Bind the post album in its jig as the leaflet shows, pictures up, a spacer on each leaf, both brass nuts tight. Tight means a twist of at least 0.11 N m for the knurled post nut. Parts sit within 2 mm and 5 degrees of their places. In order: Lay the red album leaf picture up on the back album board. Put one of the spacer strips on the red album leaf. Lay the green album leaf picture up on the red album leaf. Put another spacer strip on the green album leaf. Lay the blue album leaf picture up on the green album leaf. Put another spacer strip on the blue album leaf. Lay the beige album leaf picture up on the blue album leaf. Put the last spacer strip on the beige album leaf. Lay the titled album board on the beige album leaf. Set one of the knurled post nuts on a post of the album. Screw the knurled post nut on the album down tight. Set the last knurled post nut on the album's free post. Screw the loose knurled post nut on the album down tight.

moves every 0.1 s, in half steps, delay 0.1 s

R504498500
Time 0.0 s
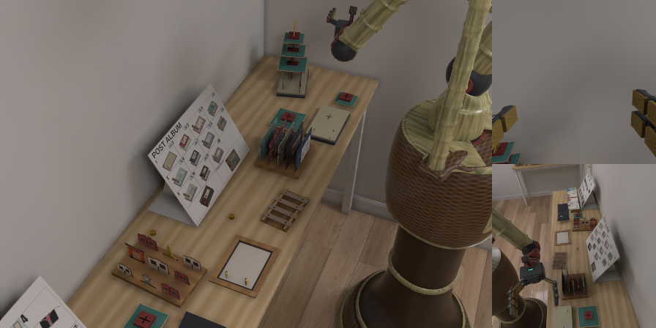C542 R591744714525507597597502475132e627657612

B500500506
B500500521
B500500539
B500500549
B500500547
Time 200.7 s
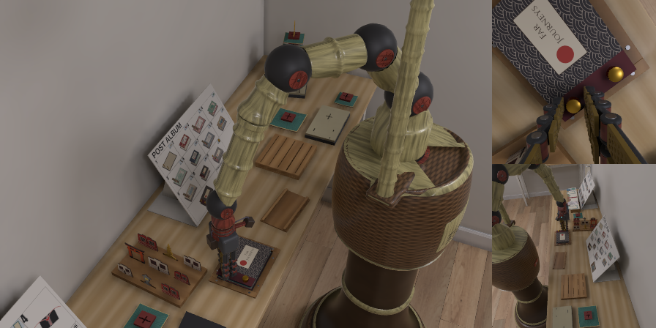C542 R481846516500600500559500419026e525684536

R503498501500388500500
R503496501498386501500
R503496501497386499500
R503496501500386500500
R503496501500386500500
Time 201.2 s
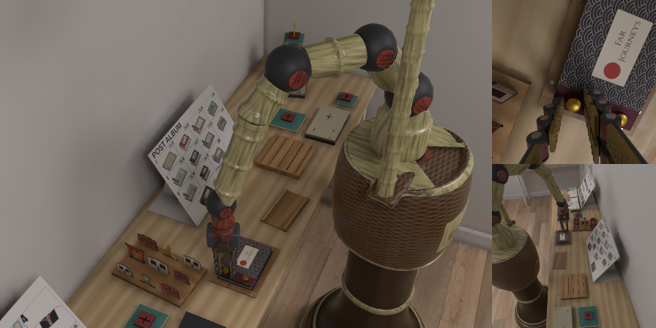C542 R481846516500600500598500518026e525684536

R503496501500386500500
R503496501498388501500
R503496501498388501500
R503496501500386500474
R502496499500386500500
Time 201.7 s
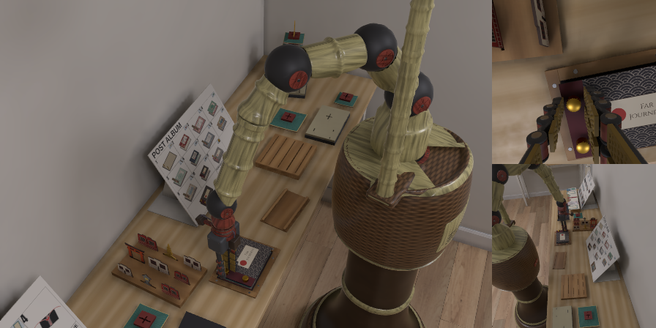C542 R481846516500600500545500589026e525684536

R502496499500394500500
R503496501498432501500
hold
R504496502500496500500
R503496501
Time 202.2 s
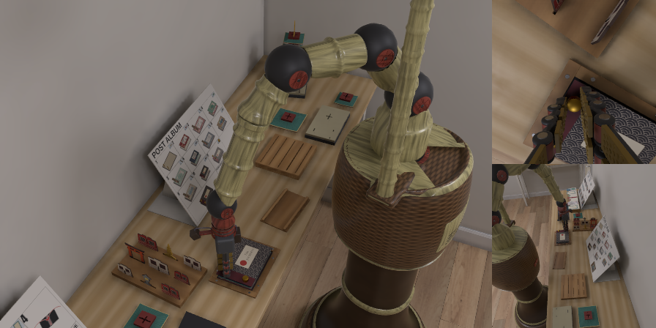C542 R481846516500600500485500599017e525684536

hold
hold
R502496499500546500500
R502496499500592500500
R503496501500612500500
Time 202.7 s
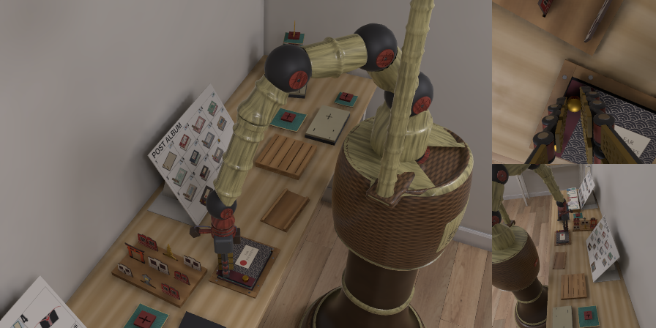C542 R481846516500600500507500600016e525684536

R503496501501612502500
R503496501503614501500
R503496501502614499500
R503496501500614500500
R503496501500614500500
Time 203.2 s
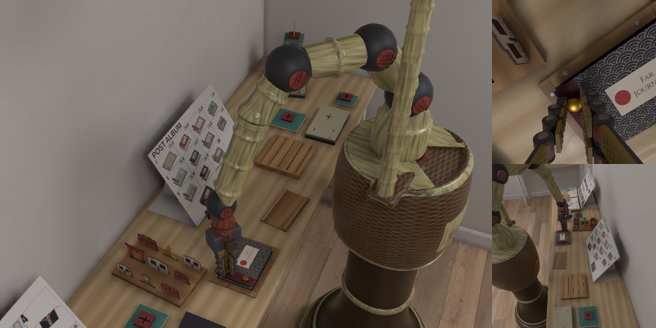C542 R481846516500600500589500546016e525684536

R504496500502614499500
R504496500502614499500
R503496501502612499500
R503496501500612500500
R503496501500614500500
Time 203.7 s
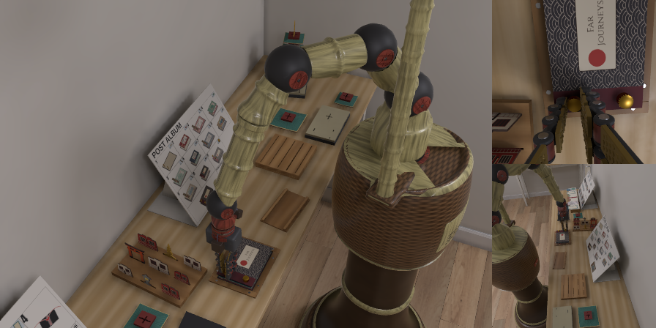C542 R481846516500600500586500449016e525684536

R503496501500614500500
R503496501500614500500
R502496499500614500500
R502496499500614500500
R502496499500614500500
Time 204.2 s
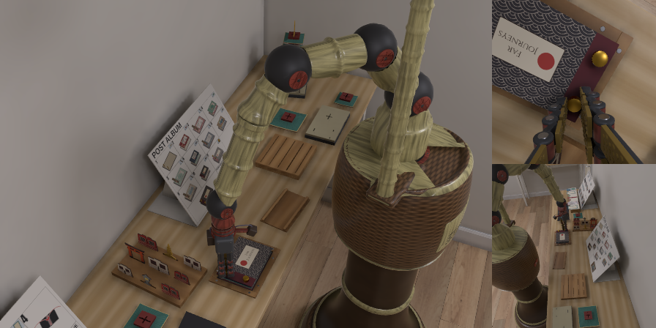C542 R481846516500600500500500400016e525684536

R503496501501614502500
R502496499501614502500
R502496499500614500500
R502496499500614500500
R502496499500614500500
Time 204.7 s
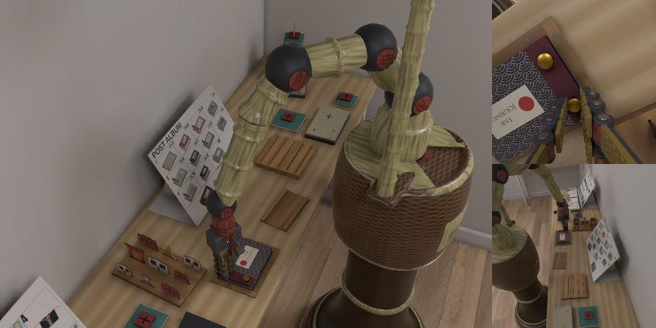C542 R481846516500600500414500448016e525684536

R502496499501612502500
R500496500501612502500
R500496500501614502500
R501496502501616502500
R503496501500608500500
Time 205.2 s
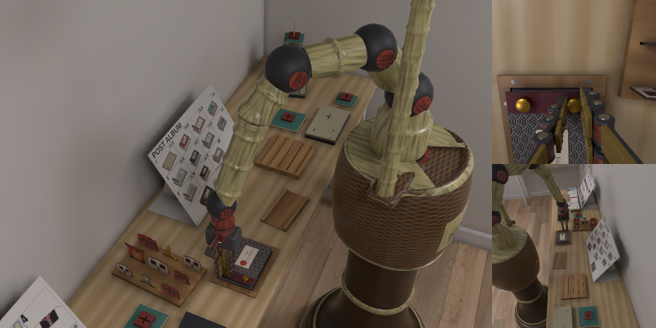C542 R481846516500600500411500546016e525684536

R503496501500458500500
R503496501500414500500
hold
hold
hold
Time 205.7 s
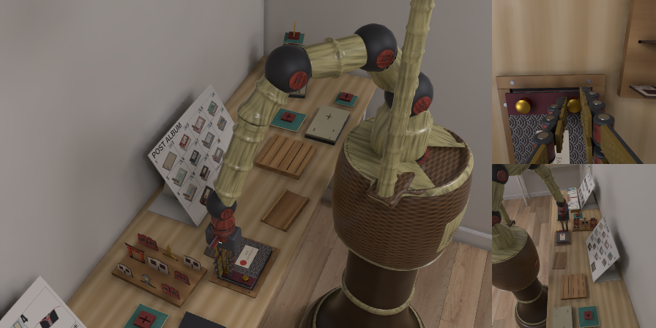C542 R481846516500600500408500538016e525684536

R503496501500516500500
R503496501500532500500
R503496501500540500500
R503496501500538500500
R503496501500528500500
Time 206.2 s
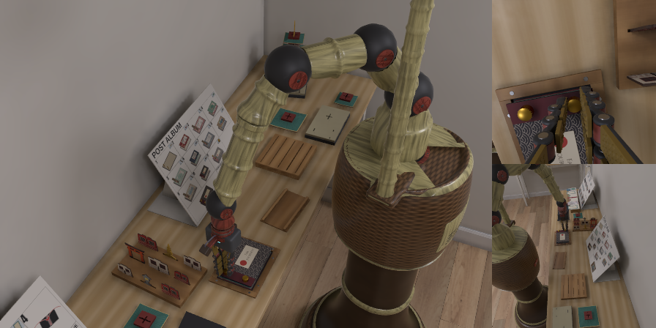C542 R481847516500600500418500557016e525684536

R503496501500520500500
R503496501500494500500
hold
hold
hold
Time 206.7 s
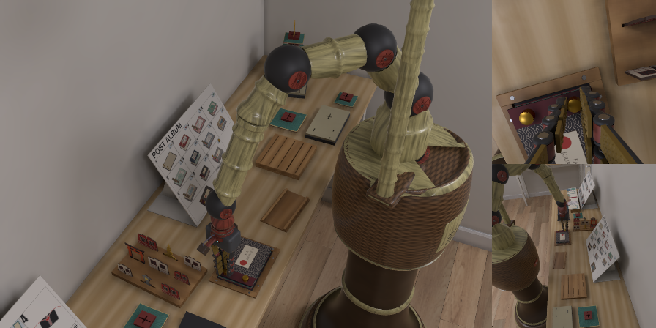C542 R481846516501600500420500561016e525684536

hold
R503496501500500500518
hold
hold
hold
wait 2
